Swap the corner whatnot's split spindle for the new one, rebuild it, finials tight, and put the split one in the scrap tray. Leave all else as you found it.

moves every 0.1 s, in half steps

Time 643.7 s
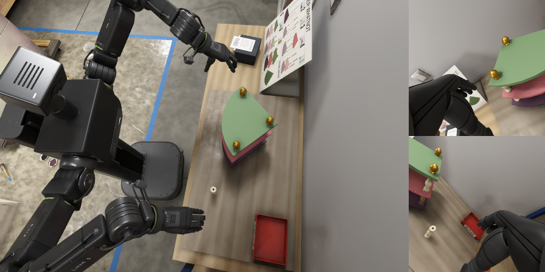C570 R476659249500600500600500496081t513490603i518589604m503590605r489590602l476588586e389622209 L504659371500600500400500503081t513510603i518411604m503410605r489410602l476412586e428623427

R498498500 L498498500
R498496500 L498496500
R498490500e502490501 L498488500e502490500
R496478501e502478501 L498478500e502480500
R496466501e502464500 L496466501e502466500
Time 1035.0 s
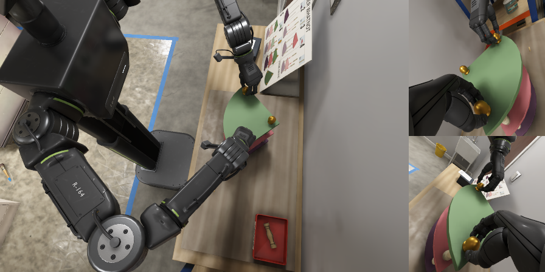C570 R518671305500600498548502588020t513522604i520554605m505554605r492534551l483533547e456603236 L527671356499600501447498585019t512477604i520445605m505446605r492466551l483467546e486599438

R497500505504618499500m500495498r500500498 L499500496498618499500
R499498504504630499500r500500498l500500498 L495500497496630501500
R502498501503642497500 L493498498496642501500r499499498l500499499
R502496501503644495500e550528550 L494498500495644504500
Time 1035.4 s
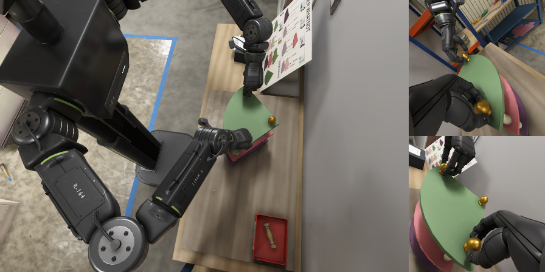C570 R517671305498600499591502541019t510523604i520554605m505555605r492534549l482533545e456607236 L528671356501600502509498600019t514478604i520445605m505447605r492466549l483467545e489607433

R502496501501610496500t505511498m500493498r499501499l500501499e550504550 L494498500495610504500
R499496502499562496500t504509498i499496499m500494498 L494498502497560503500t499490498i499506499m500504499e518514453
R496498501499488498500t501504499i500499499m500498499r500500499 L495498504498486501500t500496499i500502499m500501499
R494498500498424501500t500501500i500501500m500501500r501499501l500499501e470476469 L495500505502424499500t501500500i500499500m500499500e475480557
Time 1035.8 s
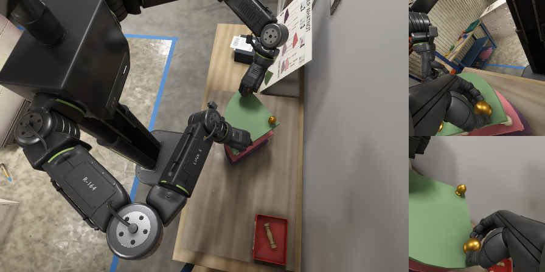C570 R518671305500600501599500489020t510522604i520553605m505555605r491535548l482534543e461606241 L528670356500600499558500582020t513478605i520445606m505447605r491465548l482466544e493611425

R493500498498382501500t500499500i500502500m500502500 L493500506502382499500t501501500i500498500m500499500
R493500498498366501500i500502500m500502500e467480472 L496500507500366500500t501502500i500498500m500499500e463454575
R495498497499370498500t499498500i500502500m500502500e482460486 L497498505498368501500t500503500i500498500m500499500
R501496498501380498500t500495500i500506500m500505500 L497498503496378501500t500505500i500495500m500495499r500500501l500501501
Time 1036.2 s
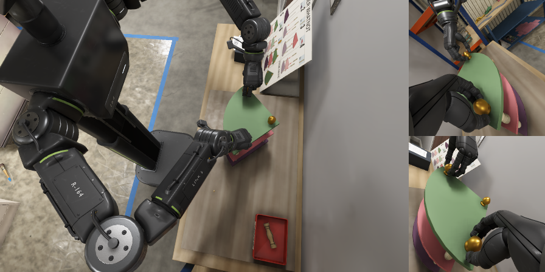C570 R516671305498600498585502553025t510521604i521557605m505559606r493534549l482532544e455602236 L528671357501600502495498600025t514480605i521441606m505443606r491465548l482466544e487605437

R505496496503388495500t501493500i499510500m500508499r499500503l500500502e503512503 L494498502496386501500t499507500i499492499m500490499l500501502e486456518
R506494498503386497500t502494500i499509500m500507499 L492498500496386501500t499505500i499492499m500490499r500501505l500501504e491494513
R502496499504378499500t502500500i499501500m500501500r499499503l501500502 L493496498498380501500t499500500i499499500m500497500e499524504
R497498503504368499500i500496500m500496500r500500502l500501503 L499496496498370499500t499497500i500504500m500504500
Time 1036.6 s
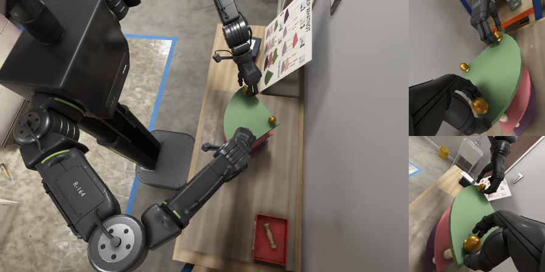C570 R518671304500600498537502593039t512515604i520566605m505566605r492533552l482532546e457606237 L527671357498600502437497577039t513486605i520434605m506434605r491466552l482468547e485601440

R497498503504360499500t501502500i500498500m500498500r500501504l500500503 L503494497498360494500t499498500i500502500m500502500r500500504l501500503
R495496505504382499500t501505500i500496500m500496500r500501503l500500503 L504494499498382494500t500494500i500504500m500504500r500500503
R497496503502422499500i500495500m500495500 L502494499498420494500i500505500m500504500
Rt500504500 Li500505500e514504475
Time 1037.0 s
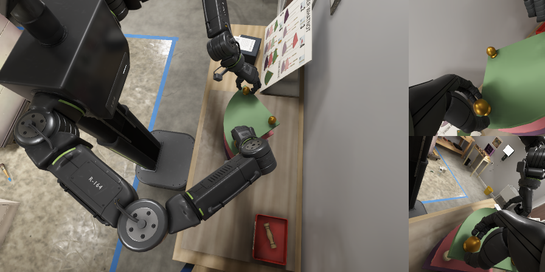C570 R518671304501600500472500596029t513519604i520560605m505561605r492534555l482532550e464613245 L528671357499600500403499523029t513480605i520439605m505439605r491466556l482468550e488606435

Rt500504500i500495500m500495500 Lt500496500i500505500m500504500
Rt500504500i500495500m500495500 Lt500496500i500505500m500504500
Rt500501500i500495500m500495500 Lt500495500i500505500m500504500
Rt500499500i500499500m500498500 Lt500501500i499500500m500504500
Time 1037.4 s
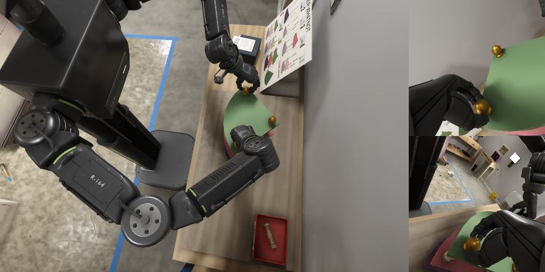C570 R517670304501600500467500594022t512521605i520555606m505556605r492534555l482532550e465613246 L527671357500600500401500517022t513477605i520443606m505444605r491466556l482468550e489606433

Rt501505499i500498499m500499499 Lm500505500
R498500501500510500500t501510498i499497499m500497499r500500498l500501498 L498500499500510500500t500497499i499503499m499500500
R498500501500550500500t501514496i499495498m500495498l501500498 L499500498500550500500t500491498i500506499m500502499r500500499l500500499
R497500503500594500500t501512497r500500497e456480448 L500500500500594500500t501488497i500507498m500503498r500500497l500500498e473482539
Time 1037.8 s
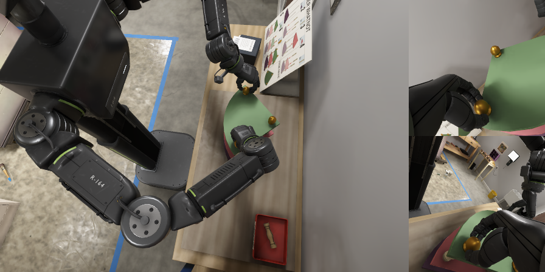C570 R517671305501600500469500595021t513522604i520555605m505556605r492534555l482533549e464613245 L528671357500600500402500519022t513478605i519443605m505445605r491466556l482468550e489606434

R497498503500620500500t501512497i499493498m500494498l501500498 L500500500500620500500i500506499
R497498505502626499500r500500498 L500500500498626501500l501500498e485454519
R497498505504620499500r500500498l500500498 L501498498498620499500t501489498i499507499m500505499r500500498l501499498
R499498504504616499500t502512497i499494499r500500498l500500498 L506498498498614499500t501488497i499508498m500506498r500500498
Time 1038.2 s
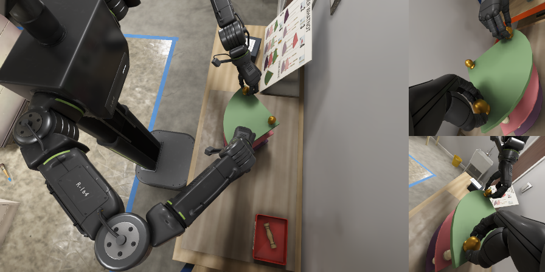C570 R517671305500600498539502592020t512522604i520554605m506555605r492534552l483533546e457606237 L527671357498600501438498579020t512476604i520443606m505444605r492466553l483467548e485600439

R497498505506612498500e489474491 L505498496497612497500t502488497r500500498l500500498
R497500505504618499500i499495499m499495498r500500498l500501498 L503498497498620499500r500500498l500500498
R499500504504630499500 L499498496496632499500r500500498e526566453
R501498504503642497500 L497498497496642501500t499487496i498508498m500504499r500500498l500500498e536556430
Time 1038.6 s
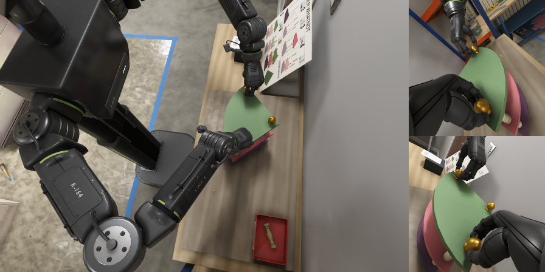C570 R517671305499600499581502559020t510523604i520554605m505555605r492534550l482533545e455604235 L529671356500600502488498599019t514477605i521444606m505446604r492466551l482467546e488606436

R503498503503646495500t506512497r500501498l500501499 L495496497494646502500
R503496503503614495500e547518549 L496496499497614503500m500503499r500499498l500499499
R501498502t505511498m500495499 L496496499497568503500t499489497i499508498
R499498502499494498500t502505499i500498499m500498499r500500501e502484501 L496498501499494502500t500495499i500503499m500501499r500499500l500499500e500498500
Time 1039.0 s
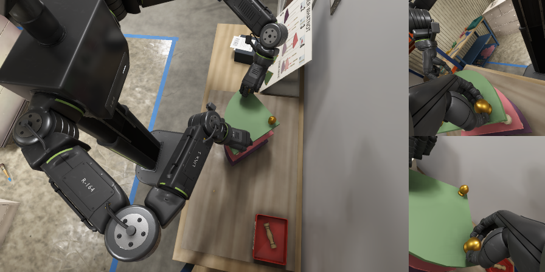C570 R518671305501600501599500488020t511522604i520554605m505555605r492535548l482535543e461607241 L529671356500600500559500581019t514477605i520444606m505446605r492466548l482466544e493611424

R496500499498430501500t499500500i500501500m500501500l500499501e473478470 L493498504500428500500t501500500i500499500m500499500r500501501l500501501e476484557
R493500498498386501500t499500500i500502500m500502500r500499501 L493496506502384499500t500501500i500498500r500501501e463468583
R493500496498368501500t500499500i500503500m500502500e467480470 L493498506502366499500t501502500i500498500m500498500e462456579
R495498497499368498500t499498500i500503500m500502500e479460483 L495496504500370500500t500502500i500498500m500498500e468442557
